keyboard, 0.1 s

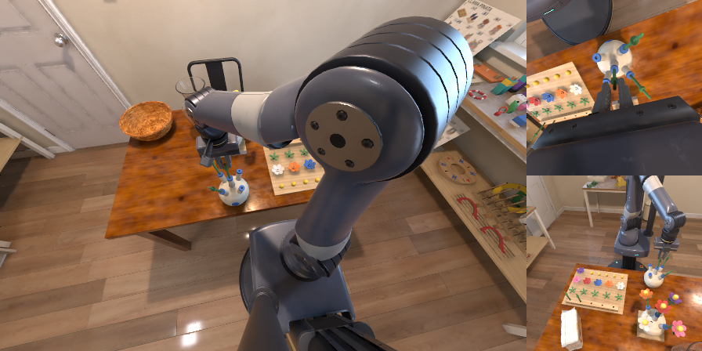R -126 482 325, 0 100 0, -98 0 -18, 16. Base. Head -8 60. Camera 745, 0 86 50, 100 0 0

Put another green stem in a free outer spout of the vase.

> d11 r7 w8 z8
